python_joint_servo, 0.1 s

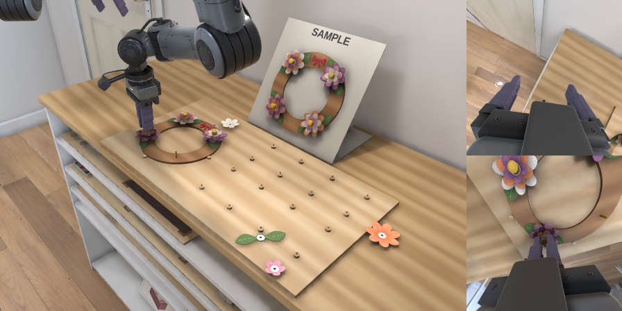R joints 2 19 -63 97 -50 -76 140, 171 -19 59, 0 0 -100, -45 -89 0, 13. L joints 5 2 29 99 -53 -75 25, 508 380 222, 45 0 -89, 0 -100 0, 94. Torso joints 787. Base. Camera -539 -684 612, 72 40 -57, 49 -87 0
right.servo_j([0.042, 0.330, -1.098, 1.689, -0.873, -1.327, 2.446])
right.gripper.move(0.013)
left.servo_j([0.092, 0.031, 0.514, 1.728, -0.920, -1.308, 0.429])
left.gripper.move(0.094)
torso.move(0.787)
base.move(0.000, 0.000, 0.000)

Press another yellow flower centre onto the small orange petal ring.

right.servo_j([0.045, 0.331, -1.103, 1.686, -0.868, -1.324, 2.445])
right.gripper.move(0.003)
left.servo_j([0.092, 0.032, 0.514, 1.728, -0.919, -1.308, 0.429])
